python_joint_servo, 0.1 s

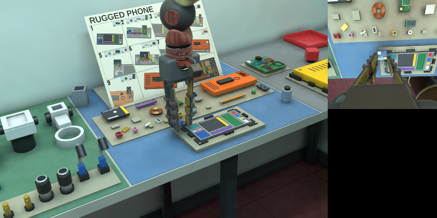R joints -51 34 28 88 3 29 42, 395 461 50, -2 1 -100, 12 -99 -2, 31. Torso joints 254. Camera -375 778 545, 83 -29 -48, -36 -93 -6
arm.servo_j([-0.890, 0.600, 0.494, 1.540, 0.049, 0.502, 0.731])
arm.gripper.move(0.031)
torso.move(0.254)

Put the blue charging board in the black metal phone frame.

arm.servo_j([-0.904, 0.529, 0.539, 1.638, 0.074, 0.438, 0.722])
arm.gripper.move(0.030)
